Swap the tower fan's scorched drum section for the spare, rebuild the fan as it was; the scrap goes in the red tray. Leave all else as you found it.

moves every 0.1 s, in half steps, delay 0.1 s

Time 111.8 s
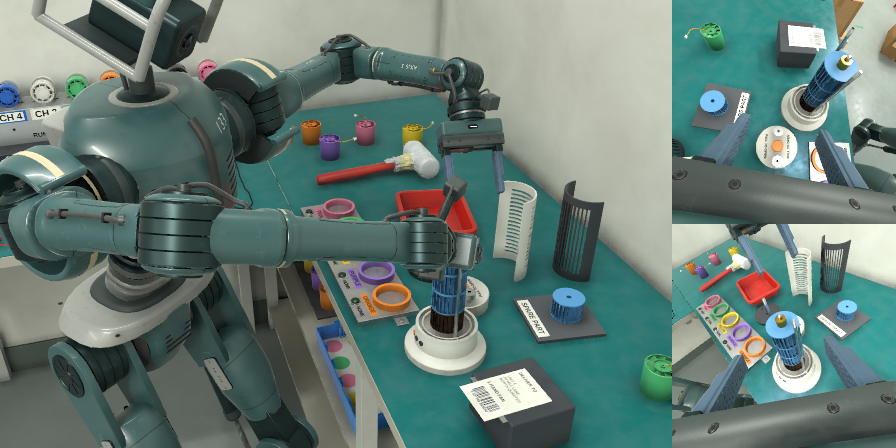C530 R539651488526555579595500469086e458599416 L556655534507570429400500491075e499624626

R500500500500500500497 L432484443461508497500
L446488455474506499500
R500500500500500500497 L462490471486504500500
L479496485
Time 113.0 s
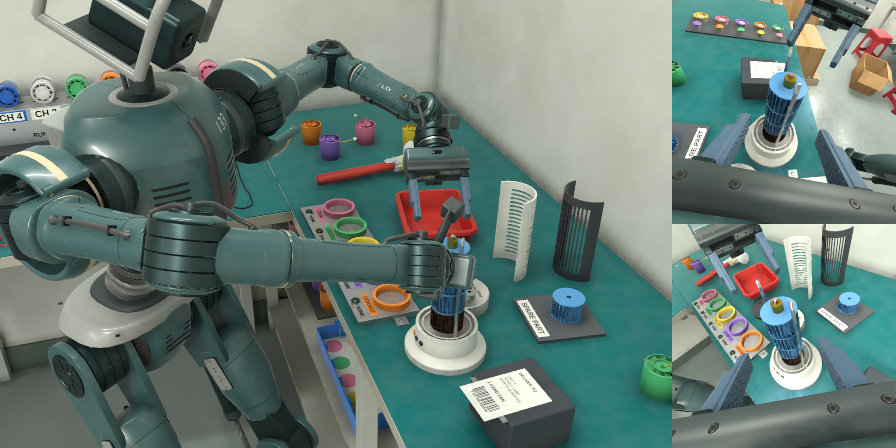C530 R538664487526555580595500469076e459608415 L543664525504554416400500495075e493626629

R495594489 L502592501503500499500e518504491
R496598495 L502586487e535494485
R499594504 L501574477e550486476
R505586518 L503554475e550486474
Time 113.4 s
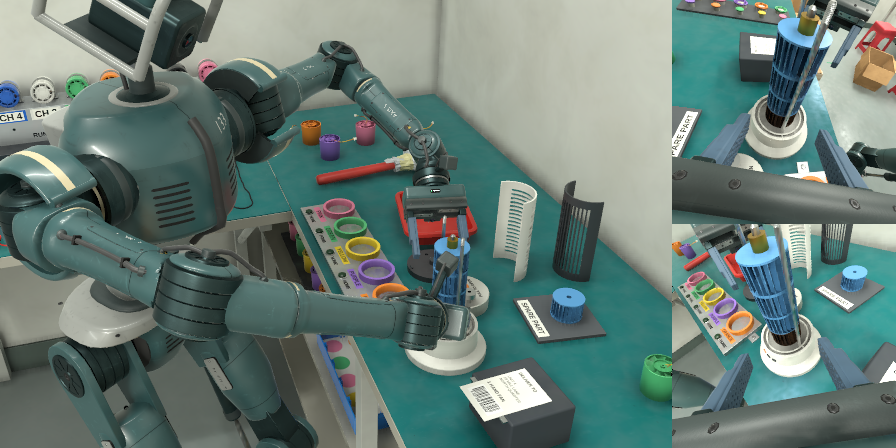C530 R538684486526555580595500469076e461622415 L544683522504555416400500495075e500625625

R508576530501500498500 L501534477
R510556531 L500516486
R509532526 L501504496
R506512516
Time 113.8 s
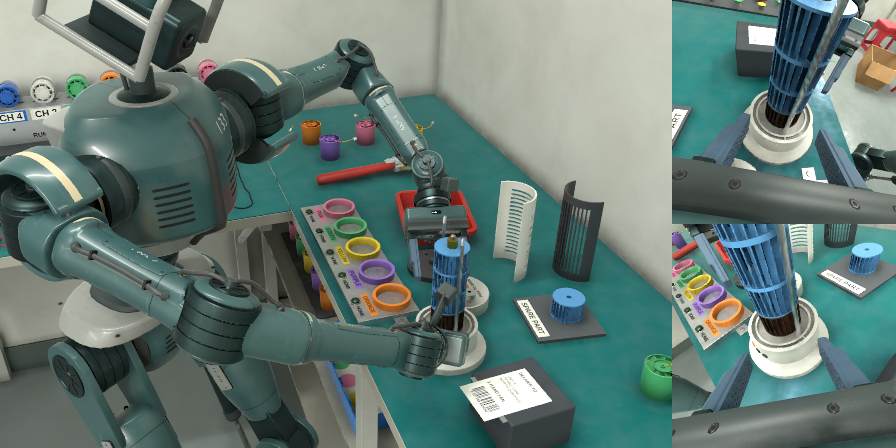C530 R540697492526554580595500469076e464632421 L544688519504555416400500495075e506624622

hold
hold
hold
R505500513 L500498486
R510500528 L502498470
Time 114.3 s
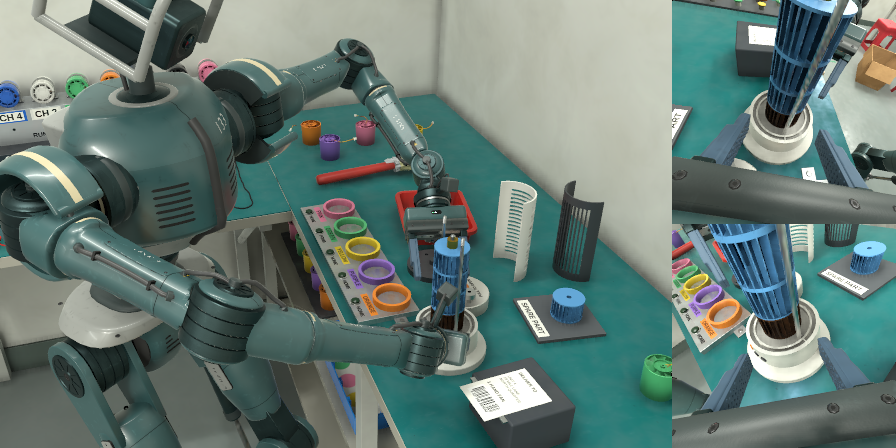C530 R540697493527554580595500468076e465633422 L544688519504555416400500495075e506624622

R511500537499500502500 L503500461
R514500536e519496532 L503500461
R514500539e518498534 L502500458
R514500539e514502532 L502500458
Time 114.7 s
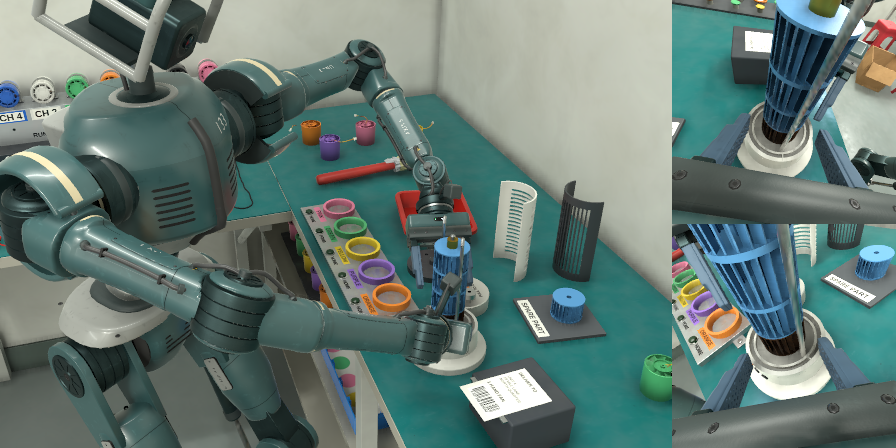C530 R543697501526555580595500469076e468632429 L544687510504555416400500495075e514623616

R512498535e512504528 L502500462
R511500527e509498526 L502498472
R506500516e506496516 L501498484
R501500506e502500504
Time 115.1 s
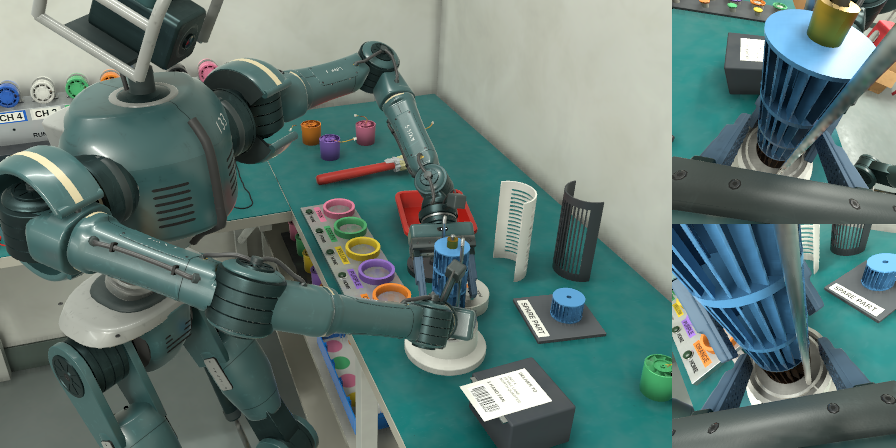C530 R545697508526555580595501469076e471633434 L545687503504555416400500495075e519622611

Re498504496
R501500498500500500495 L500498500500500500495
R500500500
R500500500500500500495 L500500500500500500495
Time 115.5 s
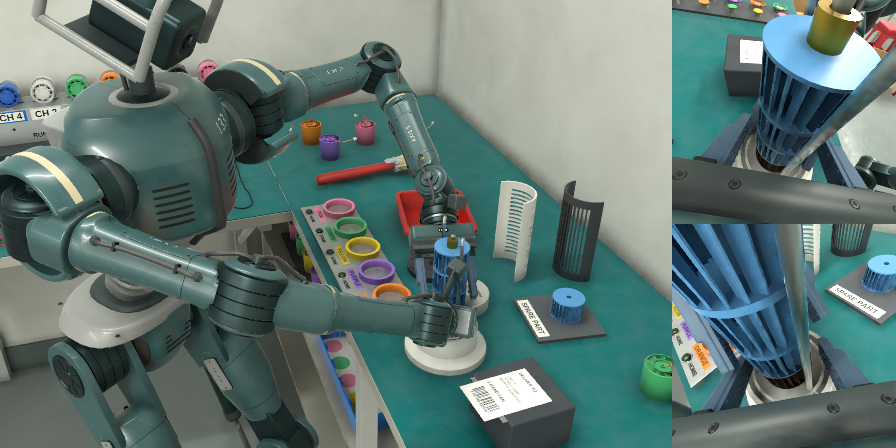C530 R545697508526555580595500469071e471633434 L545687502504555416400500495070e519623612

hold
R500500500500500500495 L500502500500500500495
hold
R500500500500500500495 L500500500500500500495
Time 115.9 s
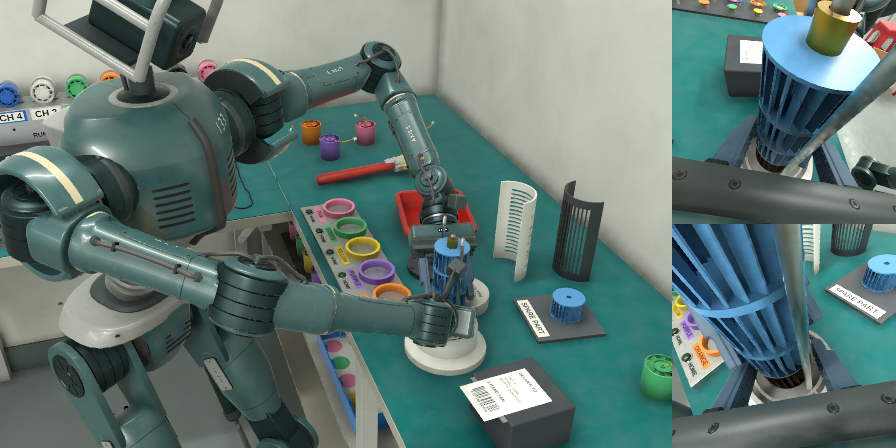C530 R545697508526555580595500469061e471633434 L545687502504555416400500495060e519623611

hold
R500500500500500500495 L500498500500500500495
hold
R500500500500500500495 L500500500500500500495
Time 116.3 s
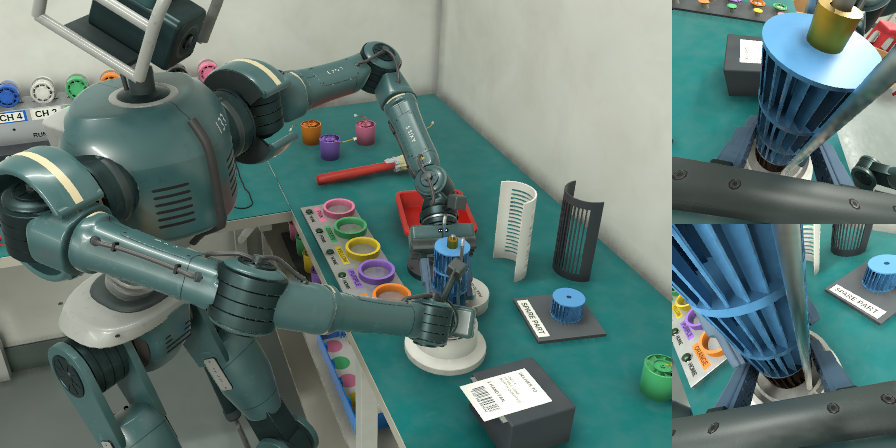C530 R545697508526555580595500469057e471633434 L545687502504555416400500495056e519623612

hold
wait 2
L500488500
L500474500
L500456500
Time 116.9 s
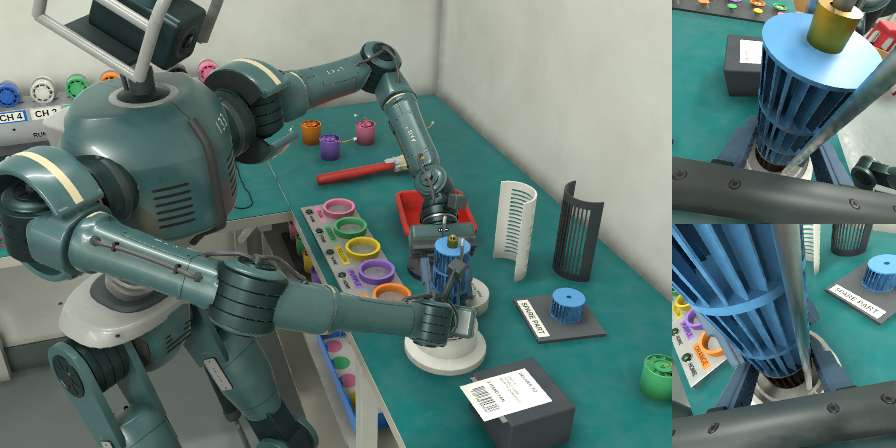C530 R545697508526555580595501469057e471633434 L545686502504555416400500495056e518622612

L500438500
L500414500
L500398500
L500390500497500501500
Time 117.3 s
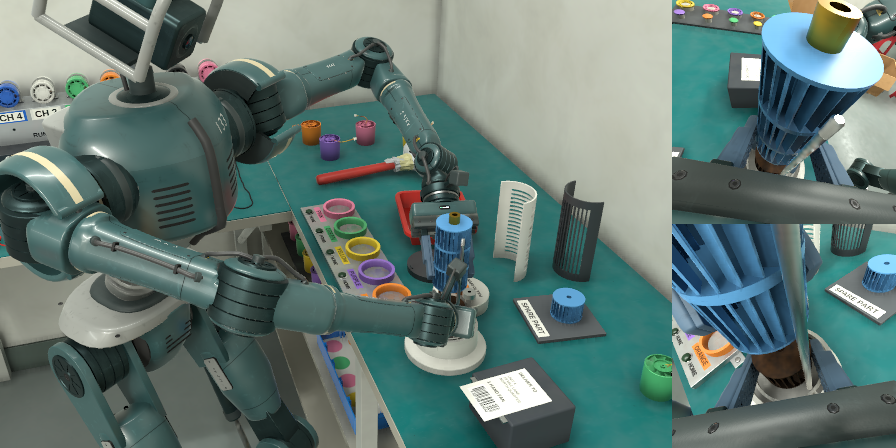C530 R545697508526555580595501469057e471633434 L545670503504555417400500495056e513621617

R500498500 L500390500
R500488500 L502394501
R500474500 L500400510
R500452500 L497426537
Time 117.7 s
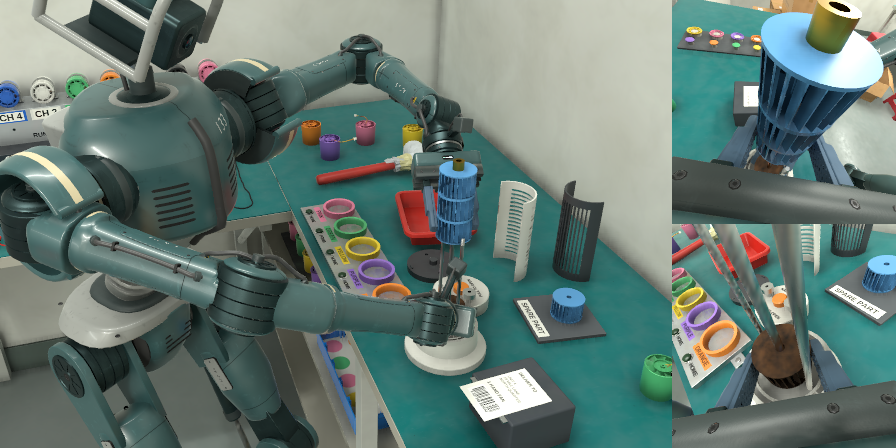C530 R545695508526555580595501468057e471631433 L545646503504554416400500495056e511620619

R500432500 L496456565
R500412500 L495484589
R500398500 L494502603
R500392500500500500500e490414493 L493508605
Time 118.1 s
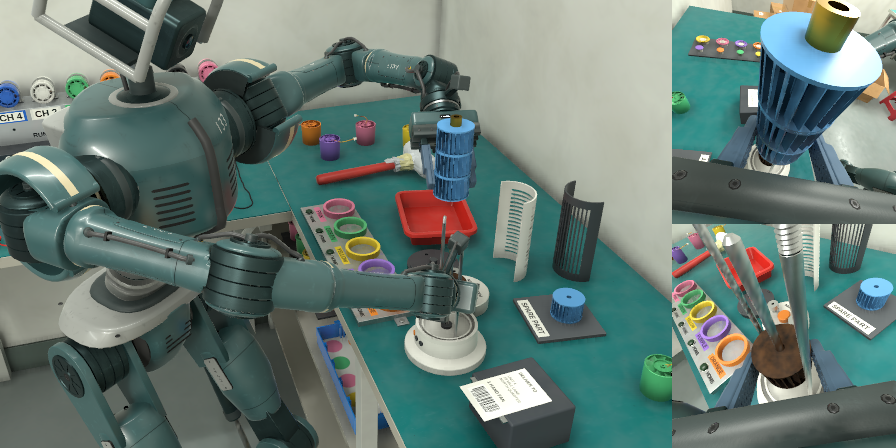C530 R545679508526555579595500469057e470618430 L544638519504554416400500495056e497629627

R500394500e491422499 L493508598
R500394500e487428501 L495508577
R500394500 L497506554
R498398496 L499502526
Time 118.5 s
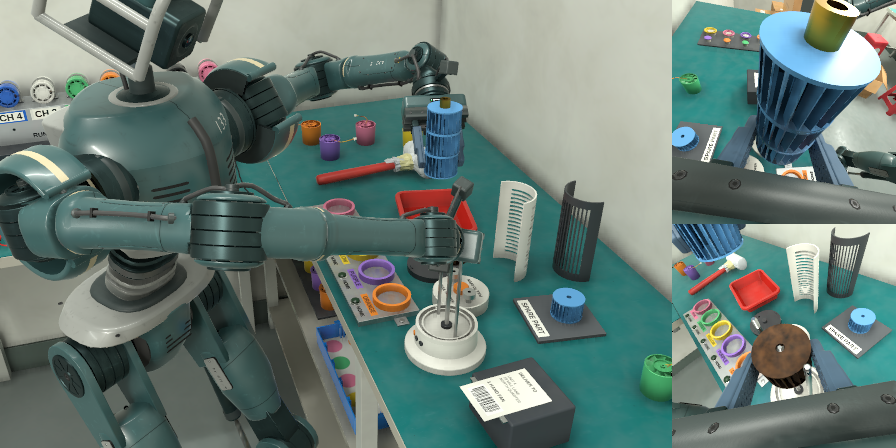C530 R545656508526555579595500469057e467601430 L543640538504554416400500495056e485636630

R495410487 L500500507
R487434459
R476464432
R471488412
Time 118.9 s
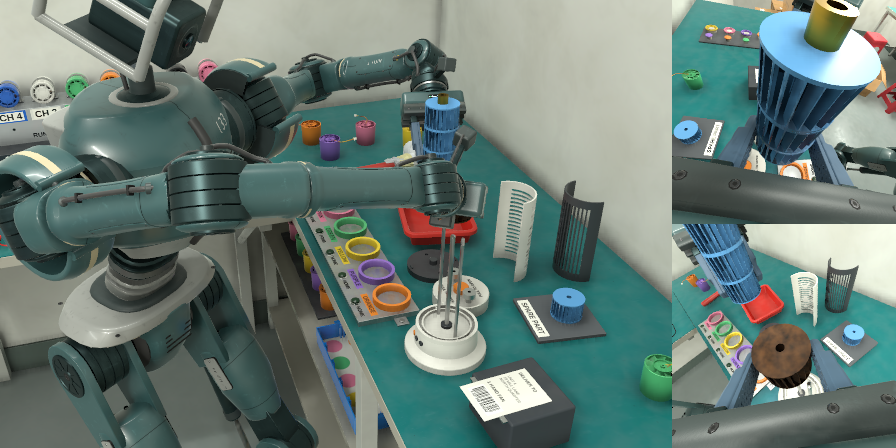C530 R543639502526555579595500469057e461593424 L543640540504554416400500495056e485636631

R467502404e454496439
R467510404e455502442
R469508408e456504448
R476506430
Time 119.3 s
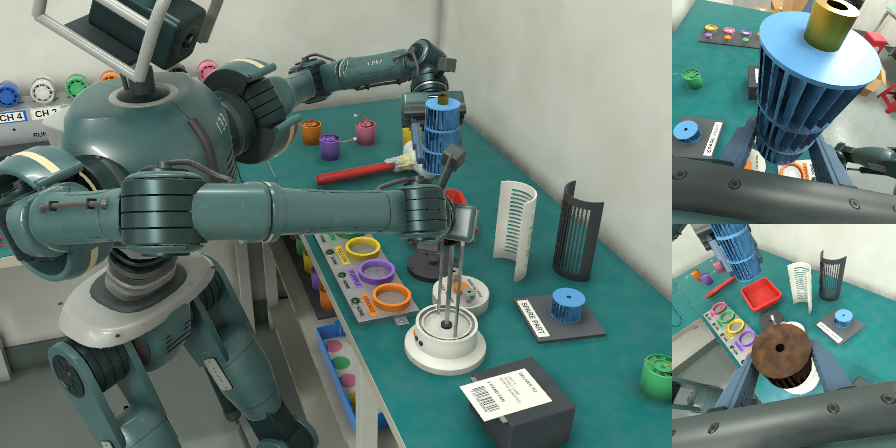C530 R536639481526555579595500469057e451593412 L543640540504554416400500495056e485636631

R482504451
R491502477
R498500492
R501500498500502500500
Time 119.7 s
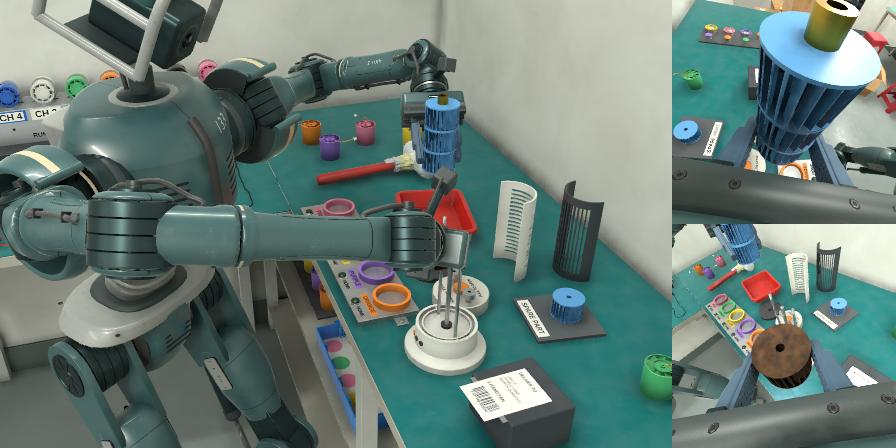C530 R533640472526555579595500469057e448594408 L543640540504554416400500495056e485636631

hold
L500500500
hold
B500500504
B500501512
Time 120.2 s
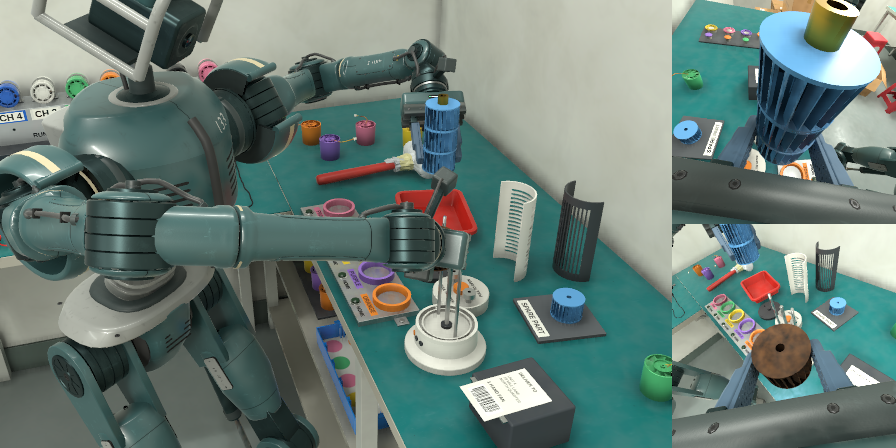C530 R533640472527555579595500468057e448594408 L543640540504554416400500495056e484636631

B499501521
B499502529
B499503538
B499503546
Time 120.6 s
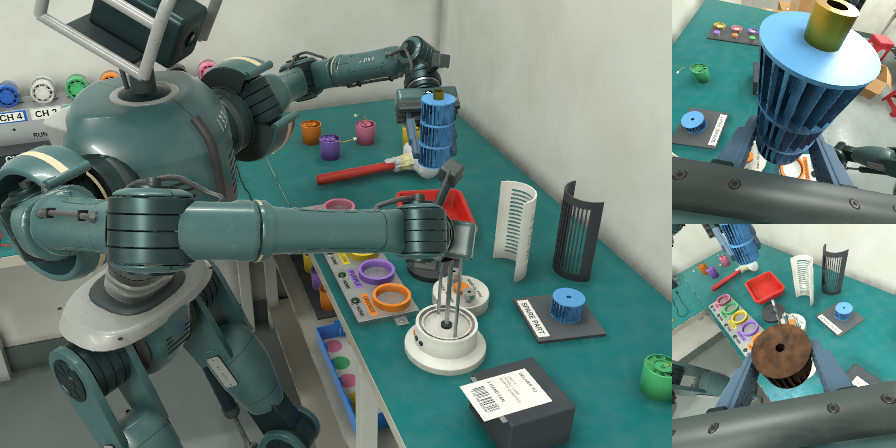C530 R536640481521555581597500475057e457594412 L541640549510554417401500488056e475636637

B499503552
B499504558
B499505564
B499505569
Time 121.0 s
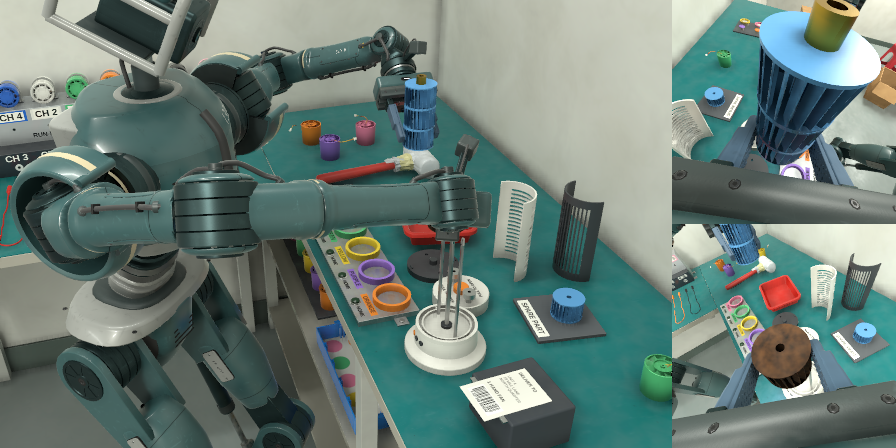C530 R541640502507555583600500491057e475594421 L534640570524554419404500472056e453636646

B499505574
B498505577
B498505580
B498505581
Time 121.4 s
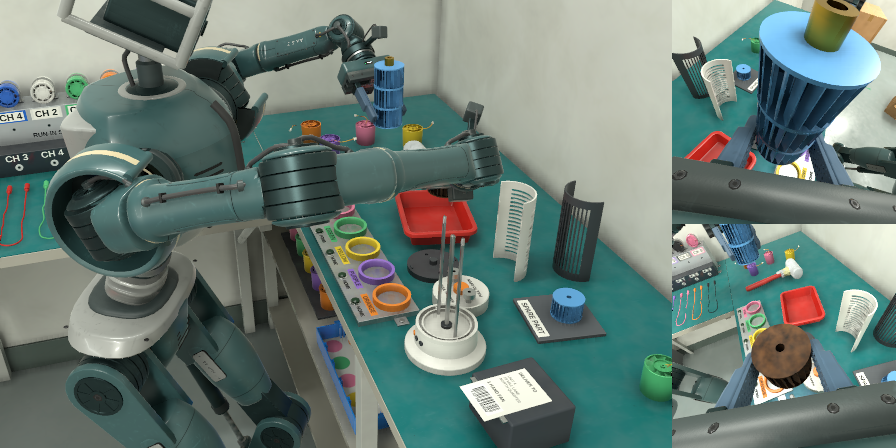C530 R542640532488555583599500514057e497594439 L520640597541554427413500451056e423636652

B498506582
B498506582
B499505581
B499505578
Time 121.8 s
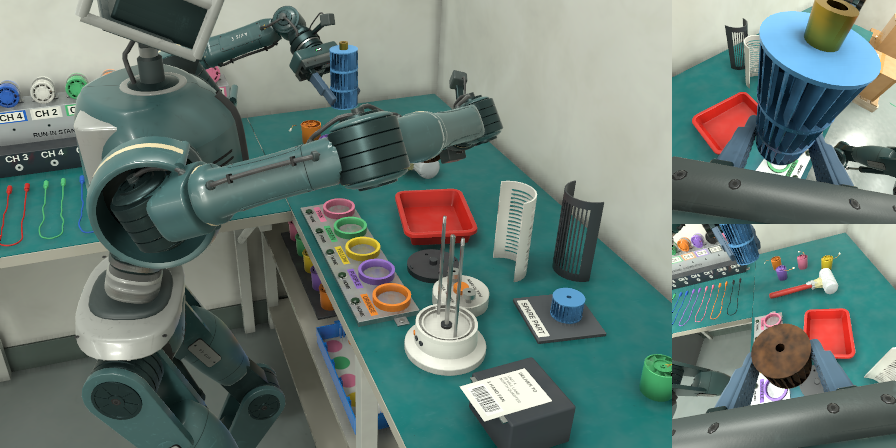C530 R535640564468555577592500538057e514594463 L497640622558554439428500431056e390636651

B498505576
B498505572
B499505567
B499504562
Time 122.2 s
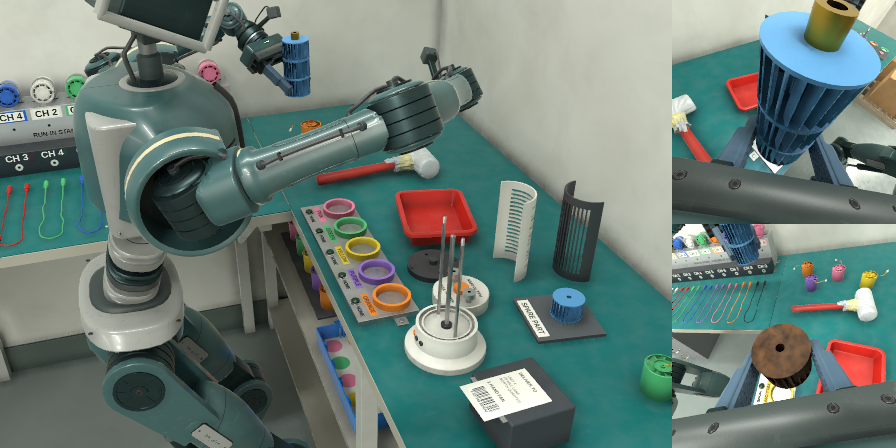C530 R521640591451555568581500558057e524594487 L472640639570554454445500416056e362636644

B499504555
B499503549
B499503542
B499502534
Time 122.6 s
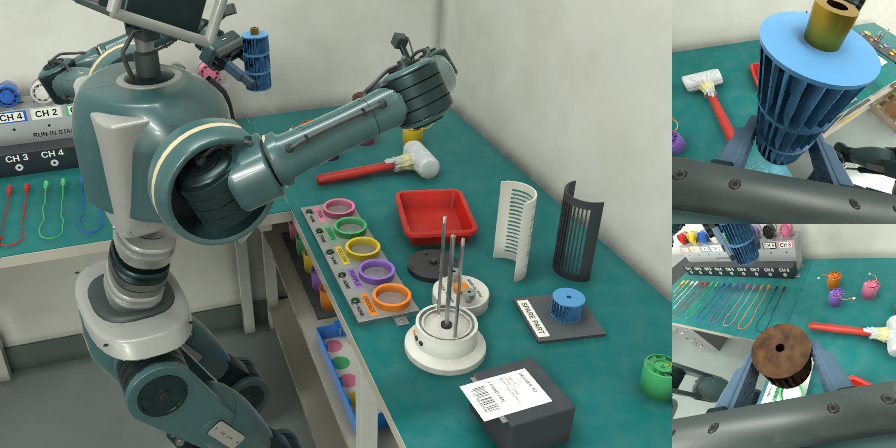C530 R508640608441555559571500571057e528594505 L452640647577554466460500409056e344636635

B500502526
B500501517
B500501508
hold
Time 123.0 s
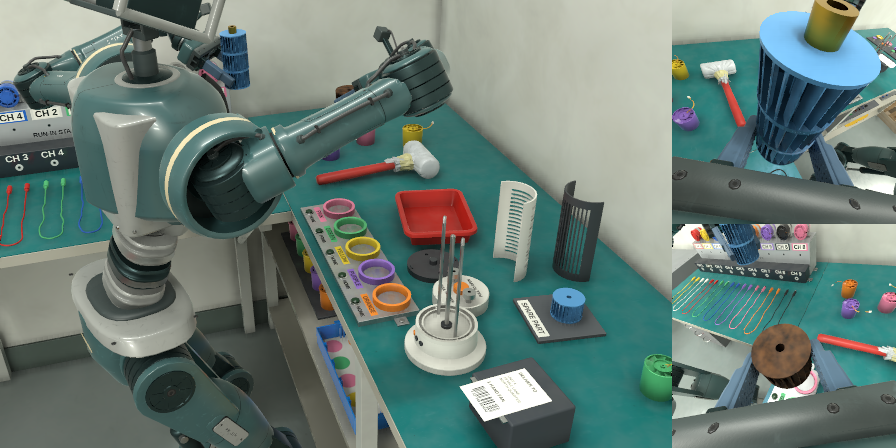C530 R502640615437555555566500575057e529594511 L443640650579554472466500406056e337636631

hold
hold
hold
R502502501
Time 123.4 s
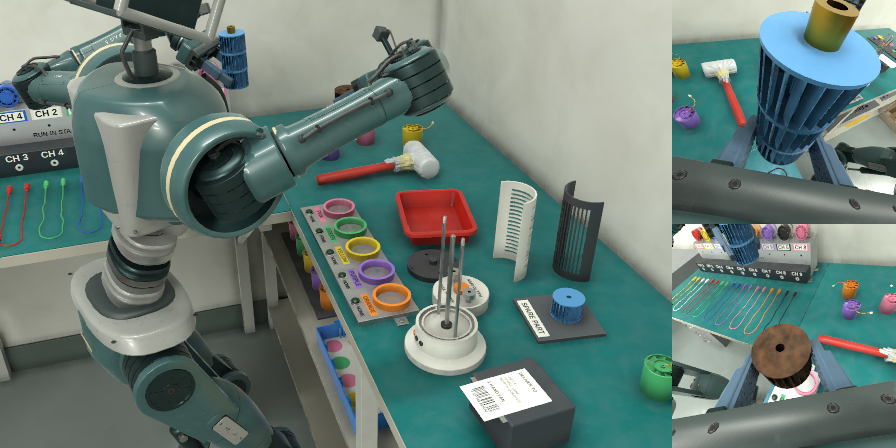C530 R502640615437555555566500575057e529594511 L443640650579554472466500406056e337636631

R516508511500502500500
R532514527500508500500
R550510551498524499500
R560500571498540496500
